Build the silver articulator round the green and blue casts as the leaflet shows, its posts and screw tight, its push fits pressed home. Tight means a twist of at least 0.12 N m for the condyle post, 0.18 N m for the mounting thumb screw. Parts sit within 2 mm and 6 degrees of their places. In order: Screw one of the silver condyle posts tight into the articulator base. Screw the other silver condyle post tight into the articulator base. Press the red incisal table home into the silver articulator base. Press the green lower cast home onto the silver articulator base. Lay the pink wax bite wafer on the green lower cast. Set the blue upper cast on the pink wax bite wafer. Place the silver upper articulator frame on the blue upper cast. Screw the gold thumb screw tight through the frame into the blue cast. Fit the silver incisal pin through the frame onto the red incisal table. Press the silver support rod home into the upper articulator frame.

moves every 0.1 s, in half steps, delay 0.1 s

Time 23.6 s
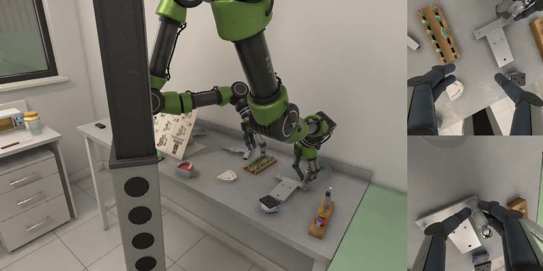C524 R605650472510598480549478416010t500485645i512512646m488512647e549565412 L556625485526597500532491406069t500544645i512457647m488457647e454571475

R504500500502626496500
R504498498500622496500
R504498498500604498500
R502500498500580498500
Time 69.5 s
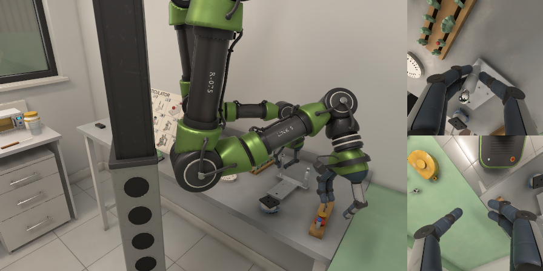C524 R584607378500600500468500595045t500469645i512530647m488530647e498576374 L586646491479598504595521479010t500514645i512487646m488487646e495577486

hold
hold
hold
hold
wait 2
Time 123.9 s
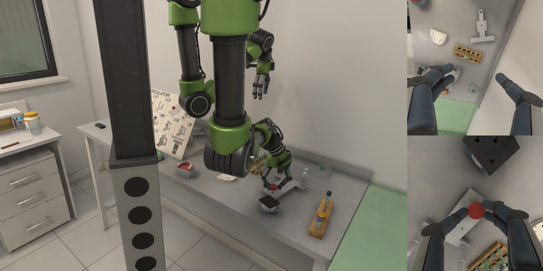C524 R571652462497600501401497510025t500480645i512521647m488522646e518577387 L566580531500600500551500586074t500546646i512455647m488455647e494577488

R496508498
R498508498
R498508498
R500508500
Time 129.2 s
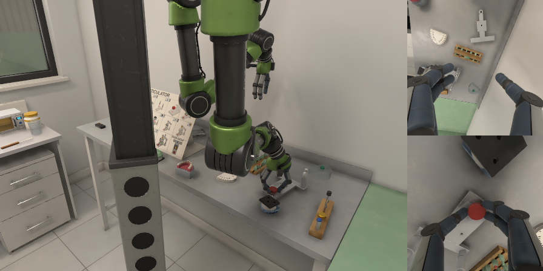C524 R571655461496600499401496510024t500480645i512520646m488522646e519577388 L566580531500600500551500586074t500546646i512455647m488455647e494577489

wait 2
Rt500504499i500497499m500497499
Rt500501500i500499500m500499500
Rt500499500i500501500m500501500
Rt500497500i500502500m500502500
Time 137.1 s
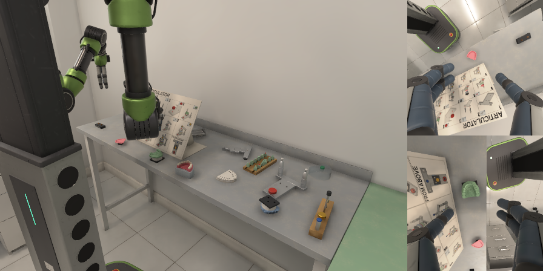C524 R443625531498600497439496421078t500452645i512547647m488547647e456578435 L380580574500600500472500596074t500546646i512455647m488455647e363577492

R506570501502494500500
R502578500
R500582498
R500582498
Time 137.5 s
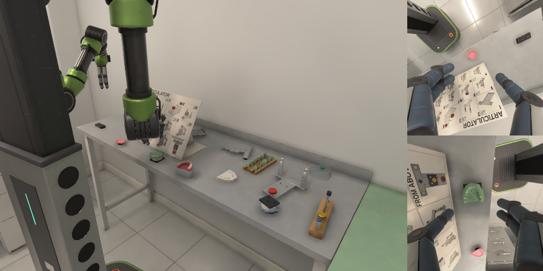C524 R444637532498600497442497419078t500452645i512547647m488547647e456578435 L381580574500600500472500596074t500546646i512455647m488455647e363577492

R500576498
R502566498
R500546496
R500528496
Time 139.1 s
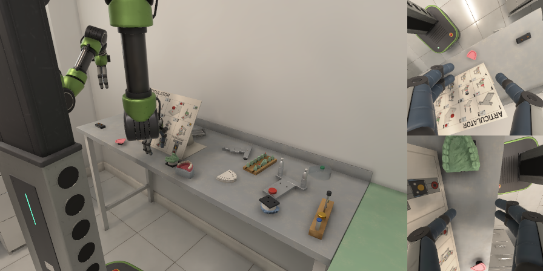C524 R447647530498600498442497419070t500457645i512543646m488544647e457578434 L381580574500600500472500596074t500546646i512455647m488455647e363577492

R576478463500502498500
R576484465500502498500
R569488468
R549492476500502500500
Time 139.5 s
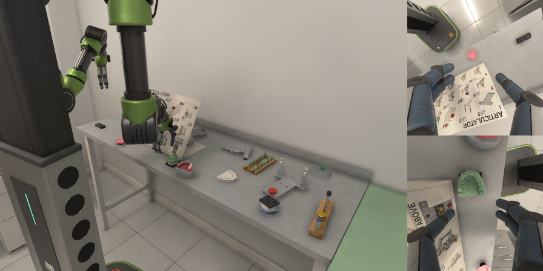C524 R460643525499600498441497420073t500455645i512544647m488545647e458577427 L381580574500600500472500596074t500546646i512455647m488455647e363577492

R530494484
R515496492
R505498495
hold
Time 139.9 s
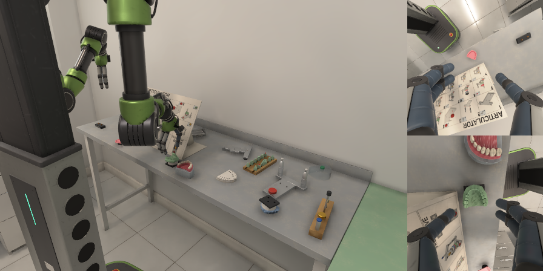C524 R465642522498600498440497420073t500455645i512544647m488545647e457577423 L381580574500600500472500596074t500546646i512455647m488455647e363577492

hold
R500508496
R498520496
R497536494500502498500
R498548496
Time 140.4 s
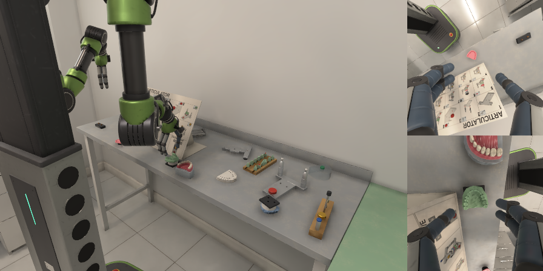C524 R465644522499600498440497420073t500455645i512544647m488545647e457577423 L381580574500600500472500596074t500546646i512455647m488455647e363577492

R498550496
R500546498
R500532498
R500520498
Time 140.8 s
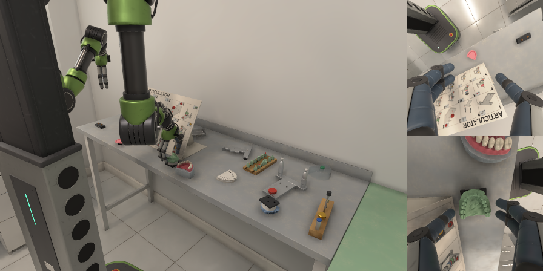C524 R465653522499600497439498420073t500455645i512544647m488544647e457577425 L381580574500600500472500596074t500546646i512455647m488455647e363577492

hold
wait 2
Rt500504500i500496500m500496500
Rt500505500i500495500m500495500
Rt500505500i500495500
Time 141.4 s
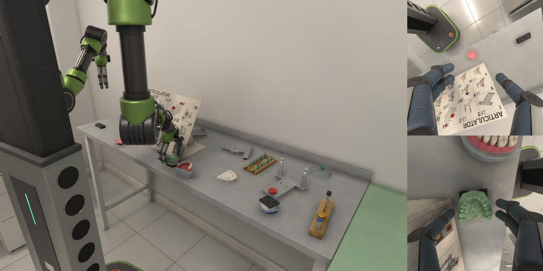C524 R465655522499600498439498420072t500455645i512544647m488544647e457577425 L381580574500600500472500596074t500546646i512455647m488455647e363577492

Rt500505500i500495500m500495500
Rt500505500i500495500m500495500
Rt500505500i500495500m500495500
Rt500499500i500495500m500495500
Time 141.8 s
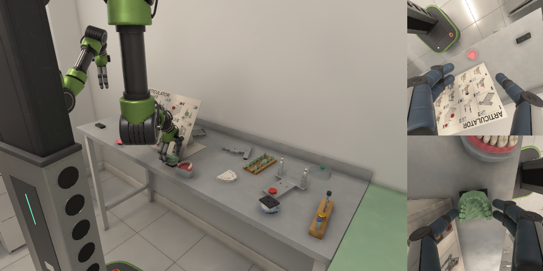C524 R465655522499600498439498420060t500461646i512538647m488538647e457577425 L381580574500600500472500596074t500546646i512455647m488455647e363577492

Rt500499500i500495500m500500499
Rt500501500i500499500m500499500
Rt500512498i500495499m500493499
Rt500522496i500488498m500485498
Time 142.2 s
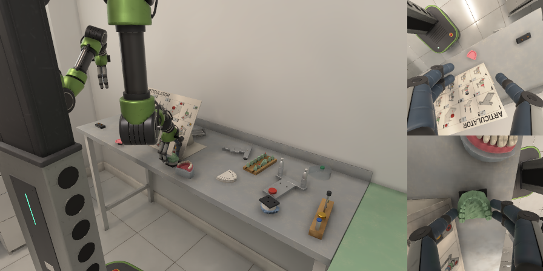C524 R465655522499600498439498420058t500460646i512534647m488537647e457577425 L381580574500600500472500596074t500546646i512455647m488455647e363577492

Rt500527493i500482496m500481496
Rt500524494m500480496
Rt500524493i500480495m500478495
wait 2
R500496498
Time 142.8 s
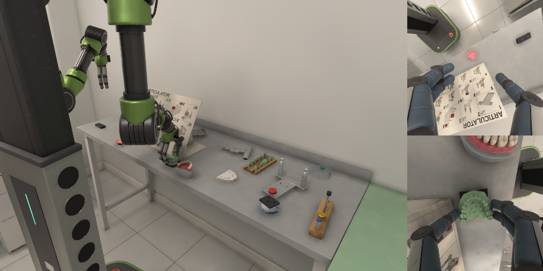C524 R465655522499600498439498420054t500465645i512534646m488537646e457577425 L381580574500600500472500596074t500546646i512455647m488455647e363577492

R500492498
R500486498
R500478498
R500466498
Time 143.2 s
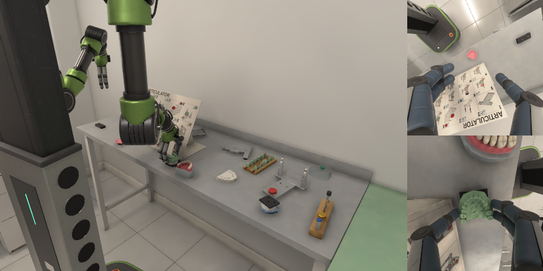C524 R465654522499600498440498420054t500465645i512534646m488537646e457577425 L381580574500600500472500596074t500546646i512455647m488455647e363577492

R500452498
R503440496500502500500
R511432493500506500500
R532436484500516500500
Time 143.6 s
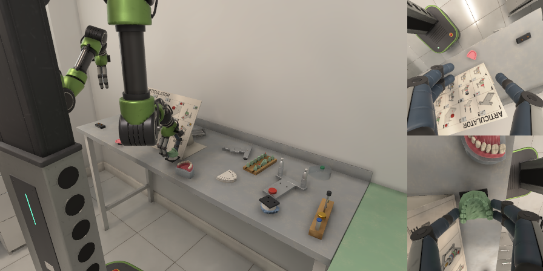C524 R465646521499600498439498421054t500465645i512534646m488537646e457577423 L381580574500600500472500596074t500546646i512455647m488455647e363577492

R557446475500526500500
R592462461500540500500
R617476452500552500500
R634484446500560498500
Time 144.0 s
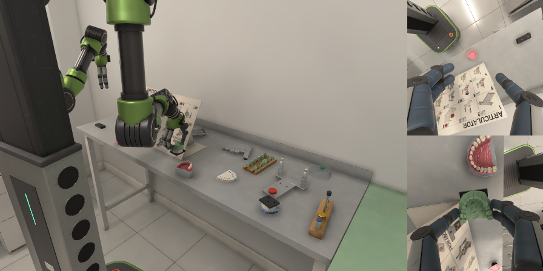C524 R474637518499600498429498430054t500465645i512534646m488537646e456577420 L381580574500600500472500596074t500546646i512455647m488455647e363577492

R642488443500564498500
R644488440500564498500
R646488440500566498500
R644488440500566496500
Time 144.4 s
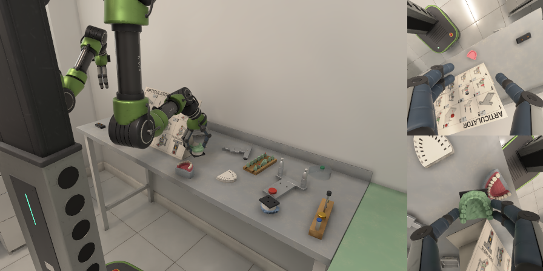C524 R499634508498600499408497461054t500465645i512534646m488537646e453577421 L381580574500600500472500596074t500546646i512455647m488455647e363577492

R646488440500566496500
R646488440500564496500
R646488440500564498500
R646488440498564498500
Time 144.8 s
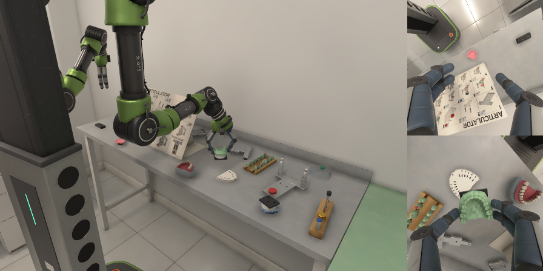C524 R524632499498600501400498499054t500465645i512534646m488537646e455577430 L381580574500600500472500596074t500546646i512455647m488455647e363577492

R646488440498566498500
R646488440498566498500
R646488440500566498500
R644488442500564500500
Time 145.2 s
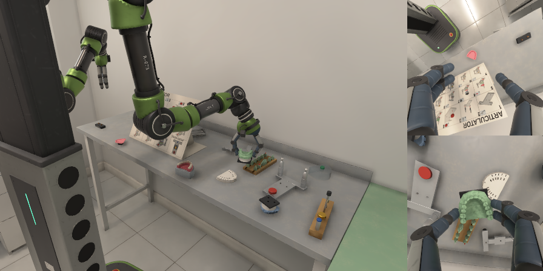C524 R550631488498600501408498538054t500465645i512534646m488537646e467577441 L381580574500600500472500596074t500546646i512455647m488455647e363577492

R638488445498562500500
R621492451498554500500
R596496460498542498500
R561502472498528498500
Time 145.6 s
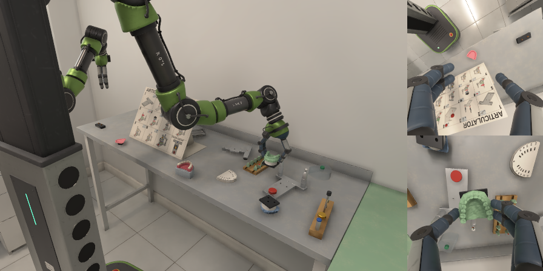C524 R574630479497600502428497569054t500465645i512534646m488537646e487571449 L381580574500600500472500596074t500546646i512455647m488455647e363577492

R532502484500516498500
hold
R502498498
hold
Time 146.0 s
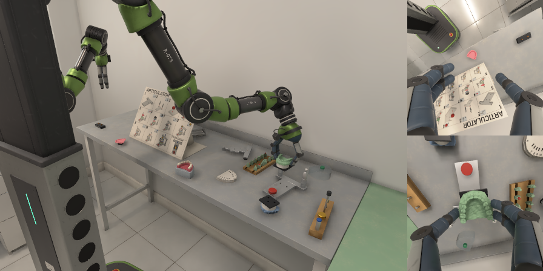C524 R583631476498600502438497578054t500465645i512534646m488537646e495568451 L381580574500600500472499596074t500546646i512455647m488455647e363577492

hold
hold
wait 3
R496496500
hold
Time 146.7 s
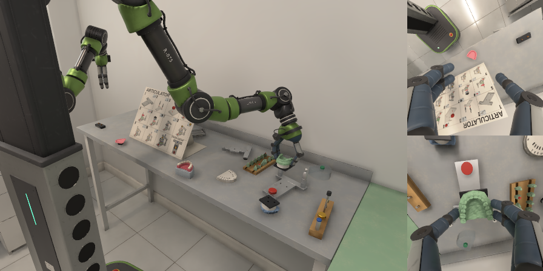C524 R583631476498600502438498578054t500465645i512534646m488537646e495568451 L381580574500600500472499596074t500546646i512455647m488455647e363577492

hold
hold
R501500492498502500500
R504506483
R506522479498502502500
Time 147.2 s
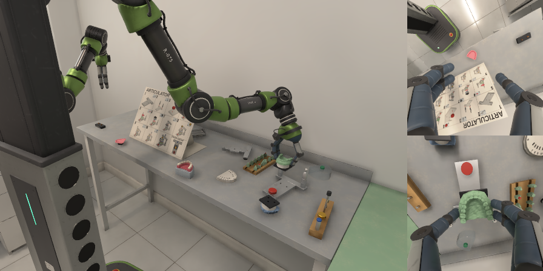C524 R583631475498600501438498578054t500465645i512534646m488537646e495568451 L381580574500600500472499596074t500546646i512455647m488455647e363577492

R504538481500502502500
R503554488
R499564494
R498564498
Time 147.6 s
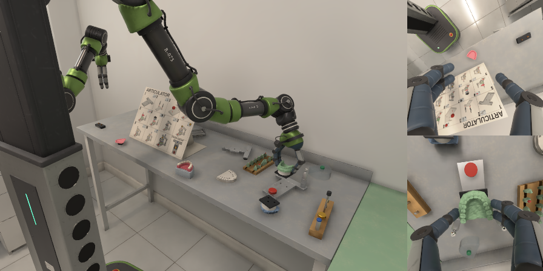C524 R584638473497600501439497579054t500465645i512534646m488537646e497567451 L381580574500600500472499596074t500546646i512455647m488455647e363577492

R496556498
R498540498
R498526498
hold
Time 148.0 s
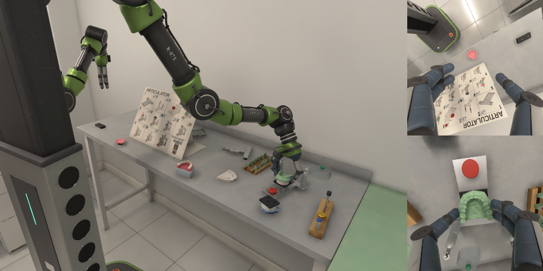C524 R584648473497600501439497579054t500465645i512534646m488537646e499565452 L381580574500600500472499596074t500546646i512455647m488455647e363577492

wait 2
R496498500
R496500500
R496502500500500498500
R498502500
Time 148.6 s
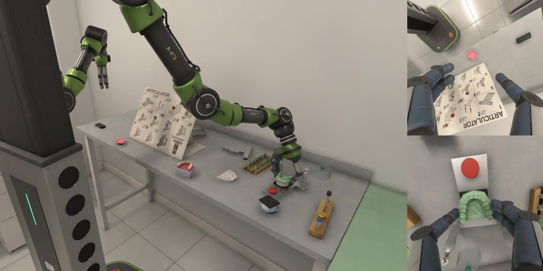C524 R584649473497600501439497579054t500465645i512534646m488537646e500565452 L381580574500600500472499596074t500546646i512455647m488455647e363577492

R498504500t500523495
R498504500
R498504498
R498502498
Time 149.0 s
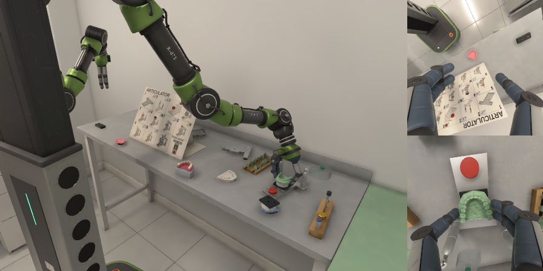C524 R584651473498600501439498579054t500465645i512534646m488536646e500565452 L381580574500600500472499596074t500546646i512455647m488455647e363577492

R498502498
hold
hold
hold
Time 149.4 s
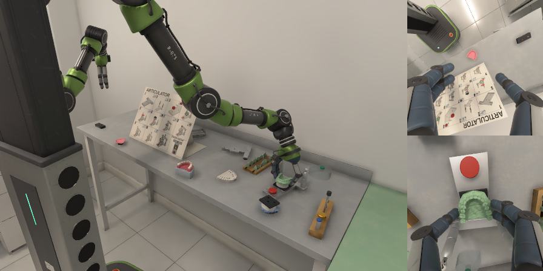C524 R584651473498600501439498579054t500464645i512534646m488536646e500565452 L381580574500600500472499596074t500546646i512455647m488455647e363577492

Rt500512498i500490498m500489498
Rt500501500i500500501m500500501
Rt500499500i500502500m500501500
R498498498t500498500i500503500m500503500
R498488498t500497500i500503500m500503500
R496476498t500494500i500506500m500506500
R496464500
R496460500500500498500m500502500
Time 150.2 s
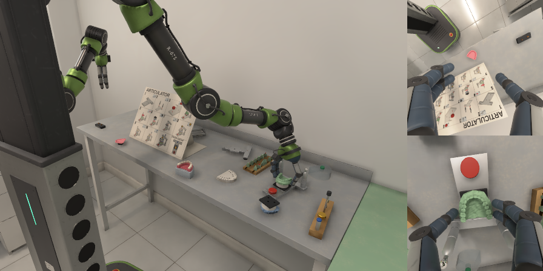C524 R584650473498600501439498579062t500460645i512538647m488540647e500565452 L381580574500600500472499596074t500546646i512455647m488455647e363577492

R494470499498500496500
R494484499495500495500
hold
hold
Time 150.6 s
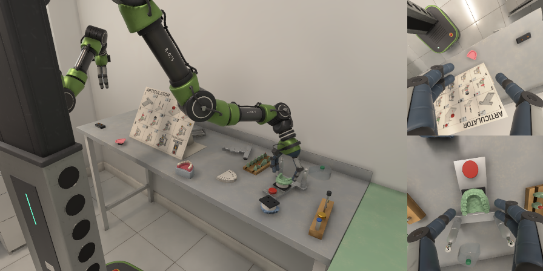C524 R583645473500600500439500579069t500456645i512542647m488543647e497567451 L381580574500600500472499596074t500546646i512455647m488455647e363577492

hold
Rt500505500i500496500m500496500
Rt500512500i500488500m500488500
Rt500512500i500488500m500488500
